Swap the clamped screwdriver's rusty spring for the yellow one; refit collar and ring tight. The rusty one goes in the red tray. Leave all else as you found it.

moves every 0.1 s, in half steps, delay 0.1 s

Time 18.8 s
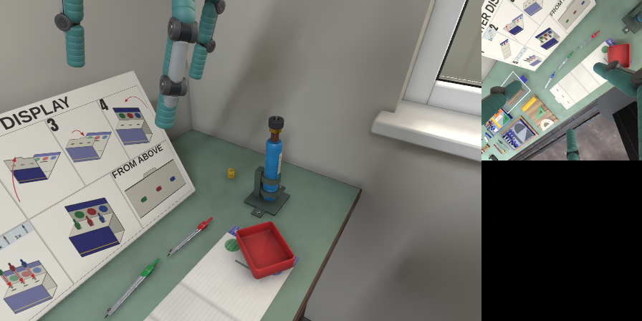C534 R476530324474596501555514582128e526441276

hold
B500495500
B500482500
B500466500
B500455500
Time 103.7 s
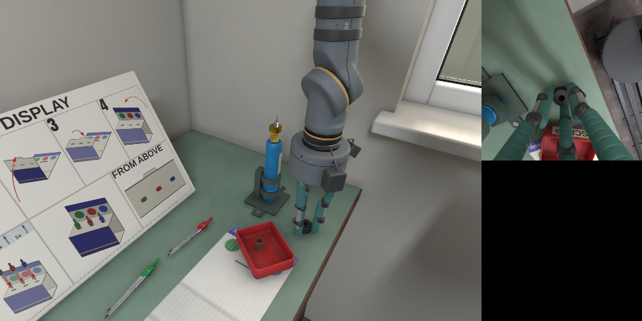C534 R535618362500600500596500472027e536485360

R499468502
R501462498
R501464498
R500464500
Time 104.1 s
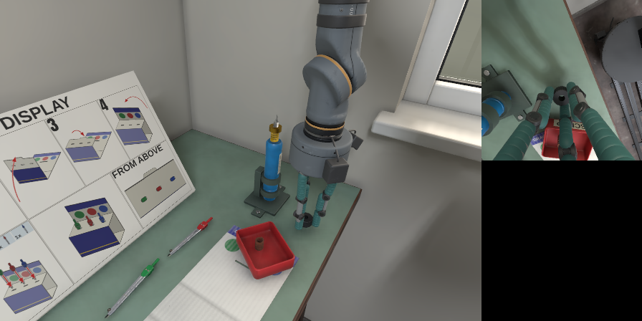C534 R535612362500600500596500472027e537480358

R499466502
R500466500
R500458500e516460487
R500444500e522450480
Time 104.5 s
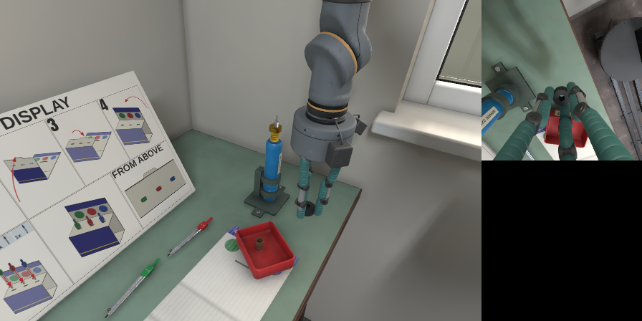C534 R535603362500600500596500472027e539470354

R503436499e528444470
R501424496e533438457
R498408499498498499500e538432443
R500400500e543432435
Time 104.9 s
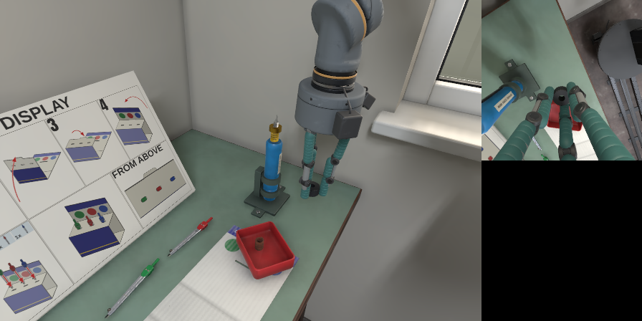C534 R535590362499600500596501472027e544460348

R500398500500496500500e544440433
R497396508500496500500e542450437
R490400516498496499500e534466448
R473420533e515488478
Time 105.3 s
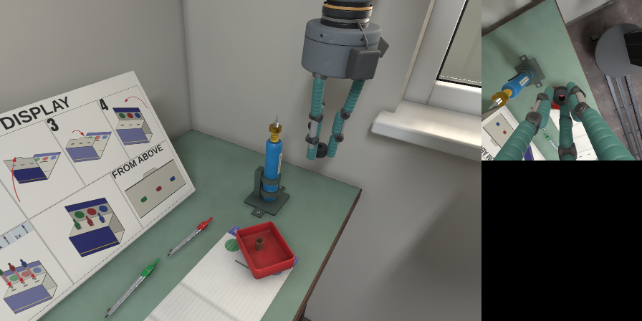C534 R534568362499600501597501474027e554446333

R453450559499496497500
R442476577
R436496581500496500500
R446516567
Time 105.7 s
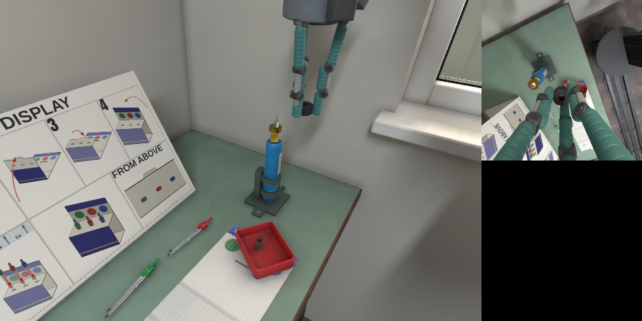C534 R526555373501600499597499476027e552447334

R467538543
R483546524
R493542508
R499530502
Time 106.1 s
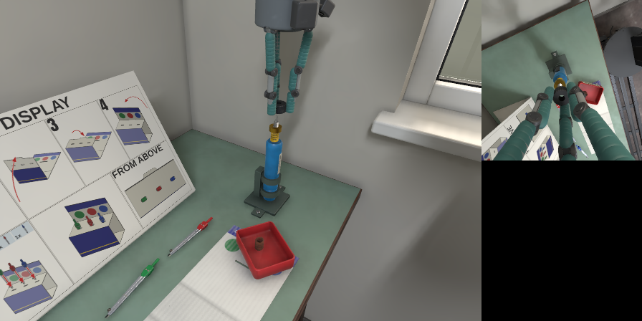C534 R518561383501600499597499478027e545456343

hold
R500502500
hold
hold
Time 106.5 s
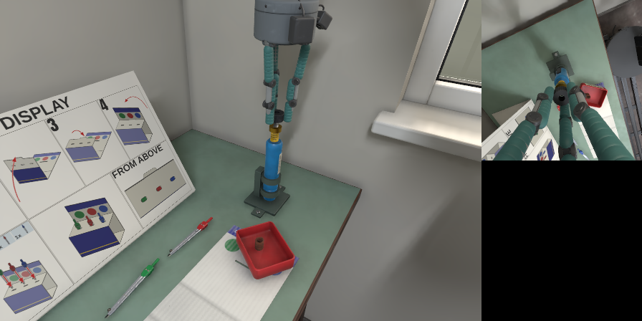C534 R518565384500600500597500478027e545457344

R500502500
R500506500
R500508500
R500508500
R500508500
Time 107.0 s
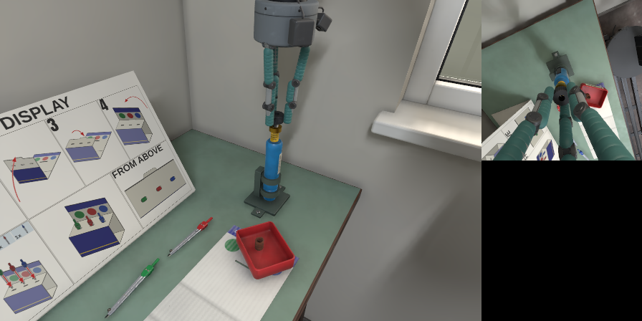C534 R518566384500600500597500478027e544457345

R500510500
R500508500
R498504499
hold
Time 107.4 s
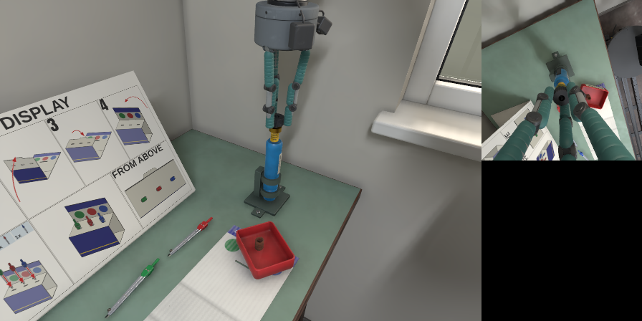C534 R518567384500600500597500477027e544458345

hold
R498504499500546500500
R498504499500592500500
R498504499500610500500
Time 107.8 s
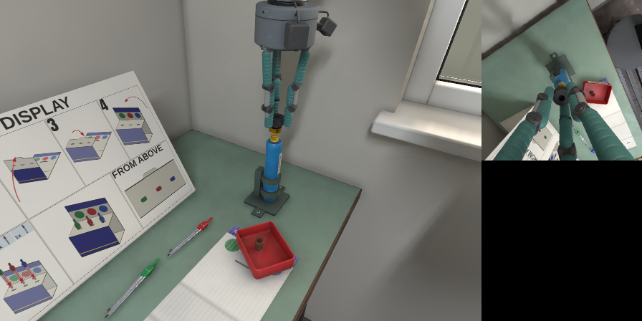C534 R518567384500600500585500447027e544458345

R498504499500612500500
R498504499500612500500
R497504501500612500500
R497504501500612500500
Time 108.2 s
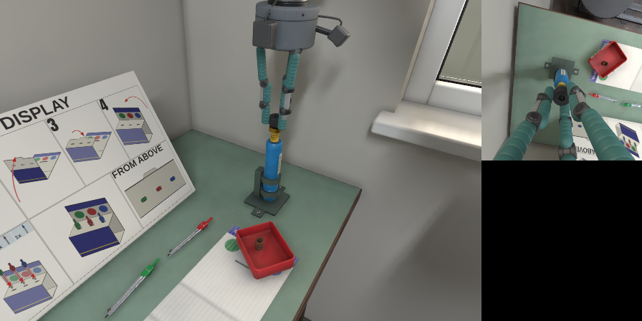C534 R518567383500600500528500404027e542458344

R497504501500612500500
R497504501500612500500
R497504501500612500500
R497504501500612500500
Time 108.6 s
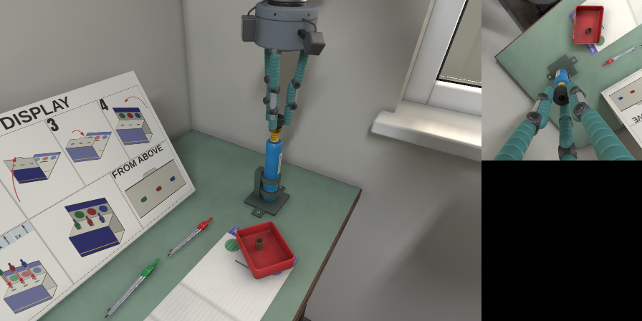C534 R518567383500600500448500415027e541458343

R499504502500612500500
R499504502500612500500
R499504502500612500500
R499504502500612500500
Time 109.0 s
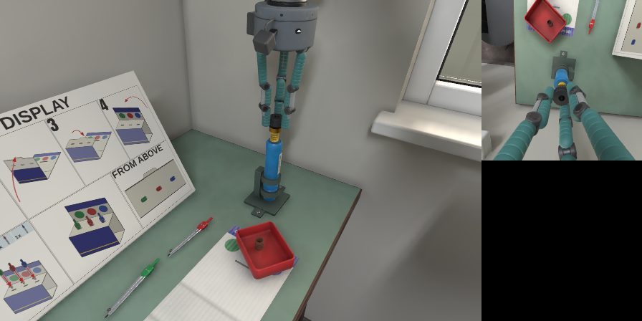C534 R518568383500600500400500491027e539459341

R499504502500614500500
R499504502500614500500
R500504500500614500500
R500504500502612501500
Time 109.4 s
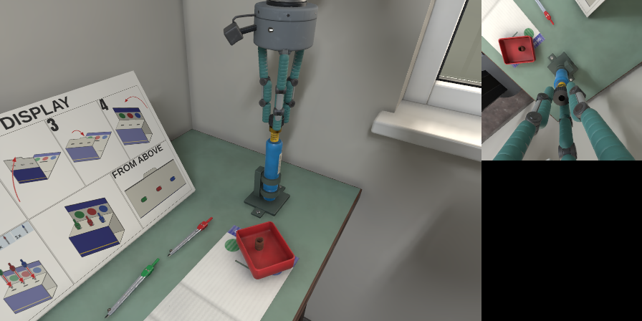C534 R518568384500600500420500560027e538460340

R500504500500612500500
R500504500500612500500
R500504500500614500500
R500504500500614500500
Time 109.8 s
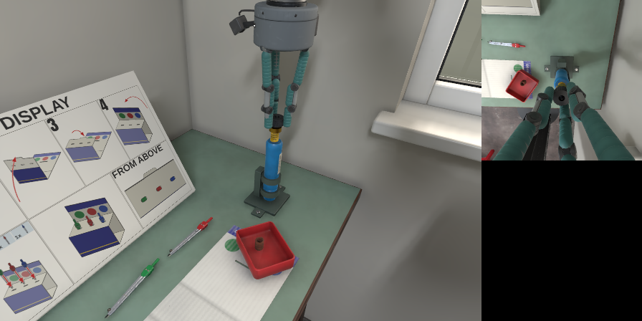C534 R518568384500600500491500600027e537461339

R500504500500614500500
R500504500500612500500
R500504500500604500500
R500504500500566500500
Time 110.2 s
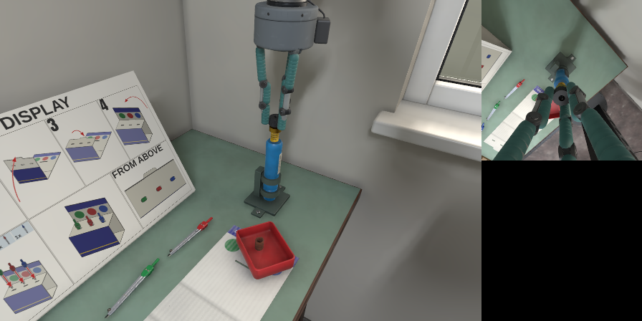C534 R518568384500600500568500574027e536463337

hold
hold
hold
R500500500
hold
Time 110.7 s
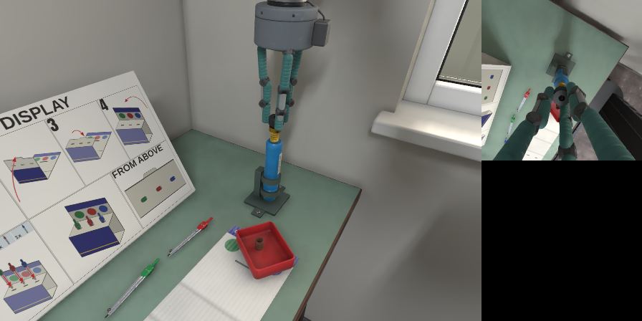C534 R518568384500600500580500559027e536464337

hold
hold
R500500500500500500510
R500500500500500500508
hold
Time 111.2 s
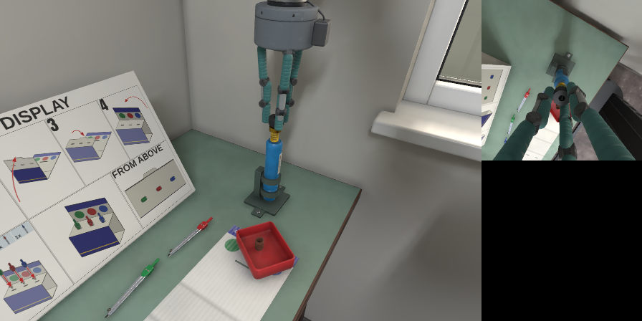C534 R518568384500600499580501559029e536464337

hold
R500500500500484500500
R500502500500442500500
R500502500500404500500
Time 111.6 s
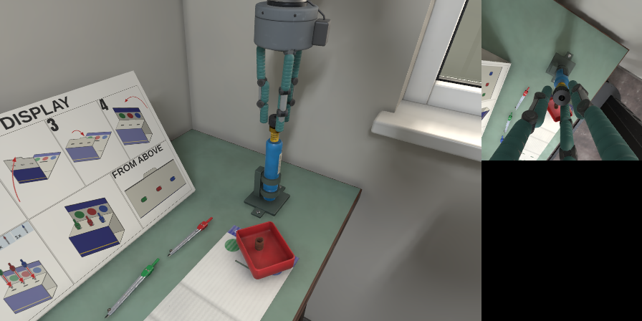C534 R518568384500600499574500567035e536464337

R500500500500390500500
R500498500500390500500
R500500500500390500500
R500500500500388500500
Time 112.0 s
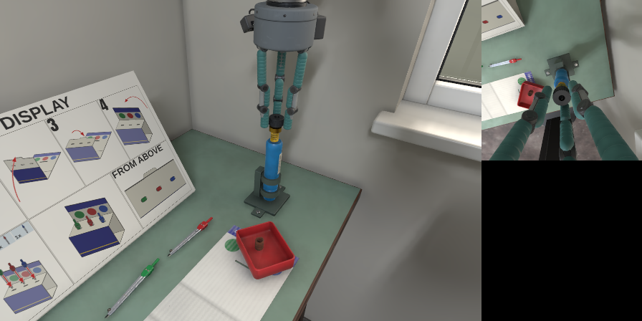C534 R518568384500600500502500600035e536462338

R500500500500388500500
R500500500500390500500
R500500500500390500500
R500500500500390500500
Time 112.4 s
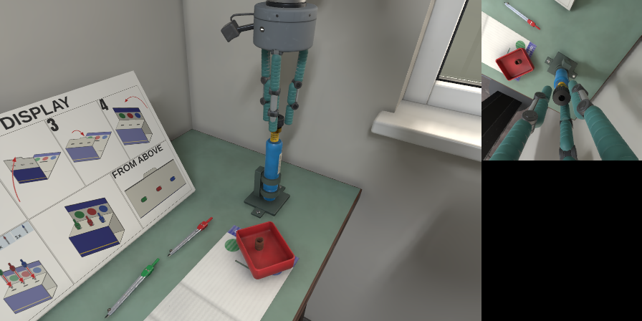C534 R518568384501600500427500569035e537460339

R500500500500388500500
R500500500500388500500
R500500500498388499500
R500500500498390499500
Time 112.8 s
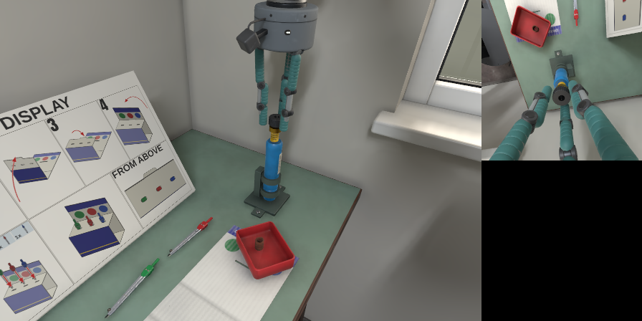C534 R518568384500600501400500492035e538459340

R500500500498388499500
R500500500499390502500
R500500500499390502500
R500500500500388500500
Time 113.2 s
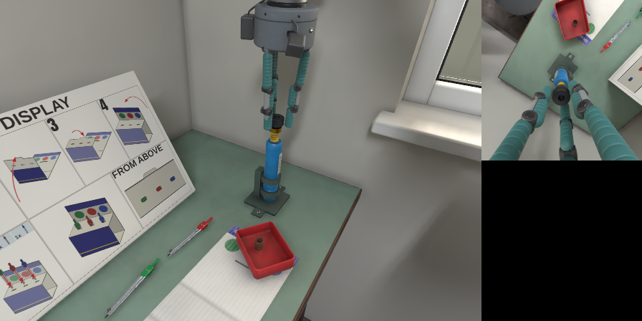C534 R518568384499600500448500415035e541458343

R500500500500390500500
R500500500500388500500
R500500500500388500500
R500500500501390498500
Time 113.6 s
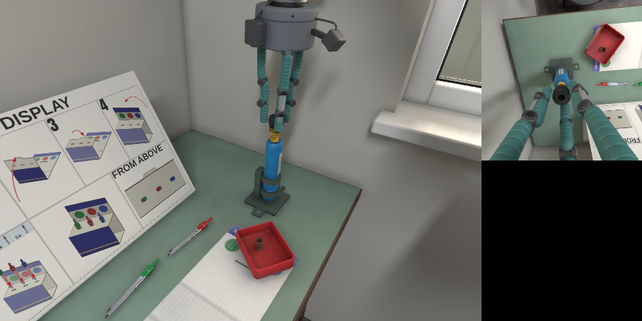C534 R518568384499600500528500404035e542458344

R500500500501390498500
R500500500498406499500
R500500500498448499500
hold
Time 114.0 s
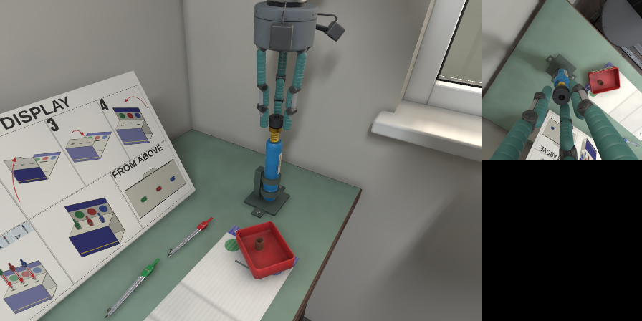C534 R518568384500600500579500439035e543458345

hold
R500500500500500500483
hold
hold
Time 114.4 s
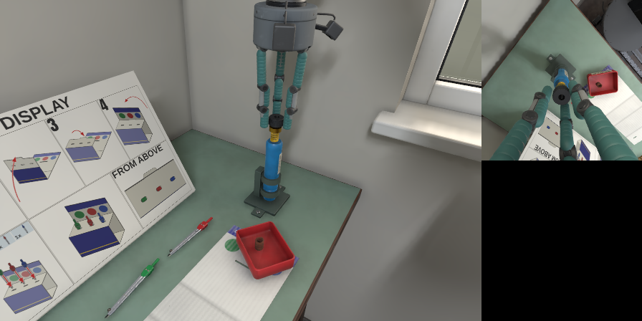C534 R518568384500600500580500440032e543458345

hold
hold
hold
hold
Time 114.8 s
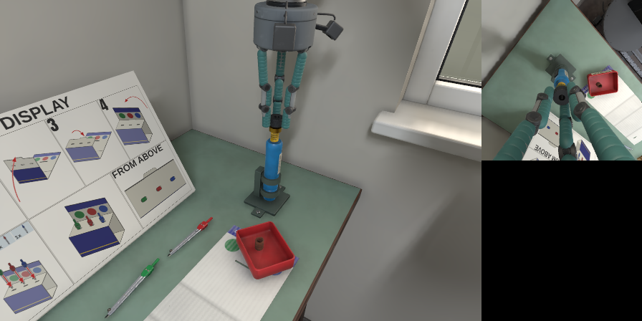C534 R518568384500600500580500440027e543458345

hold
R500500500500518500500
R500500500500560500500
R500500500502596501500
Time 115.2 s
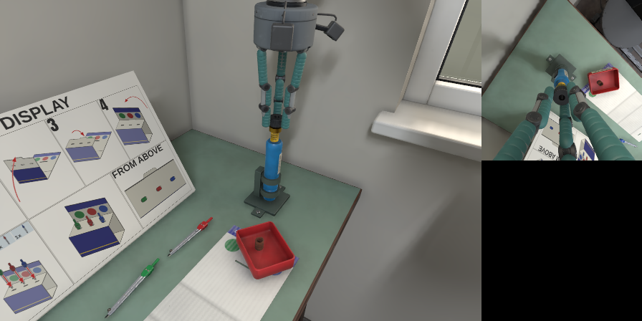C534 R518568384500600500573500432027e543458345

R500500500502610501500
R500500500500612500500
R500500500500610500500
R500500500500612500500
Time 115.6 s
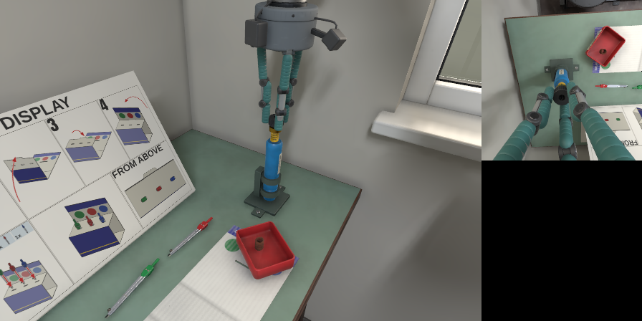C534 R518568384500600500501500400027e542458344

R498500499500612500500
R498500499502610501500
R498500499502612501500
R498500499500610500500
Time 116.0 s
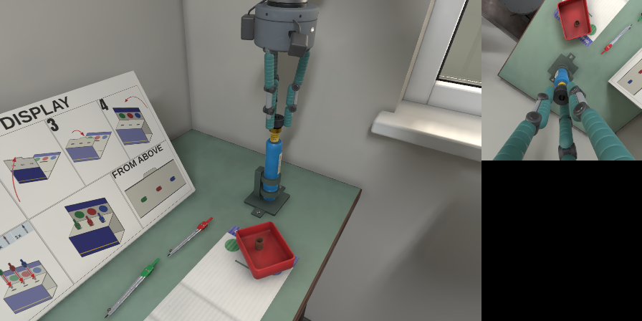C534 R518568384500600500426500432027e540458343

R498500499500612500500
R498500499502610501500
R498500499502612501500
R498500499500612500500
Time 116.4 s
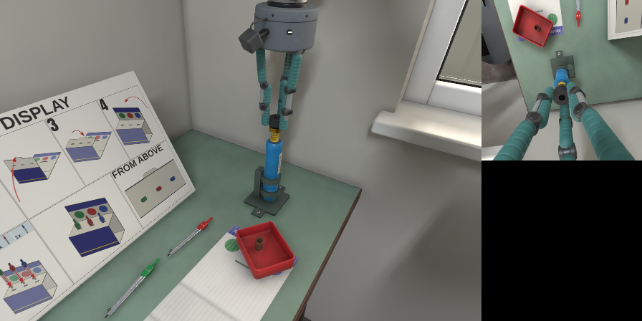C534 R518568384500600500400500509027e539459341

R498500499500612500500
R497500501502610501500
R497500501500610500500
R497500501500610500500
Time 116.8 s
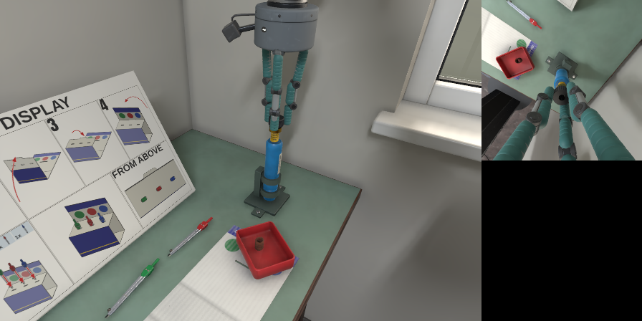C534 R518568383500600500440500580027e538460340

R497500501502610501500
R497500501500612500500
R499502502500612500500
R499502502500612500500
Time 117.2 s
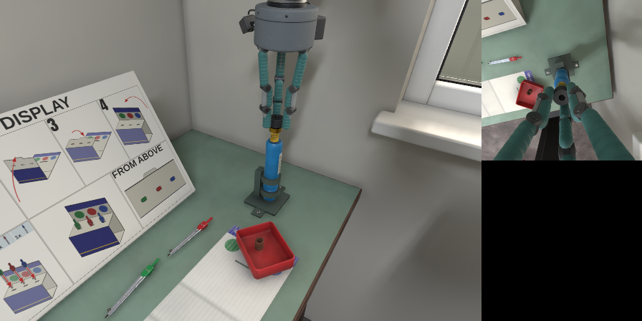C534 R518568383500600500519500598027e536462338

R499502502500610500500
R499502502500594500500
R499500502500550500500
R499500502500514500500
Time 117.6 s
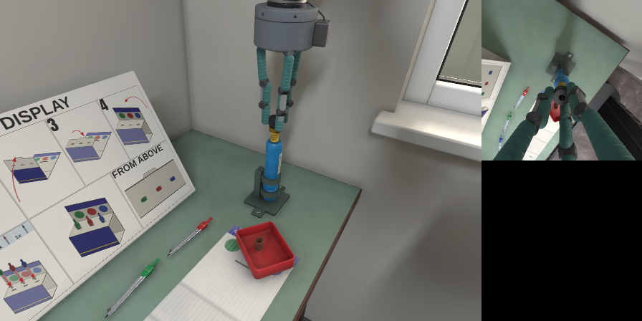C534 R518568383500600500579500561027e536463337

R499500502500502500500
hold
hold
R499500502500500500510
R499500502500500500508
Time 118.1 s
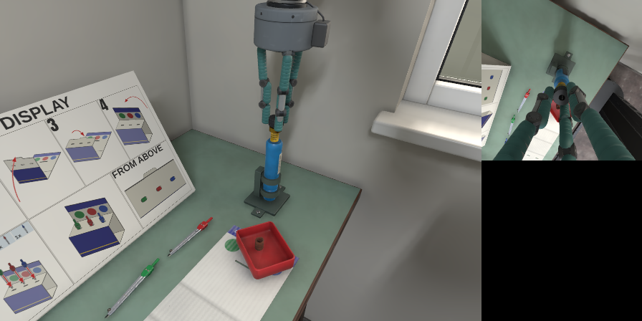C534 R518568383500600500581500559027e536463337

hold
hold
R501502498500482500500
R501500498500440500500
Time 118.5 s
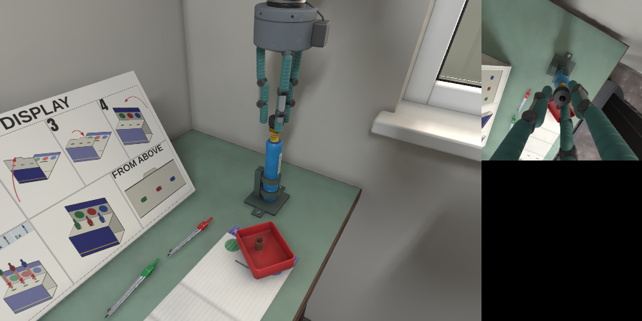C534 R518568384500600500580500560035e536463337

R500500500500404500500
R500500500500390500500
R500500500500388500500
R500500500500390500500
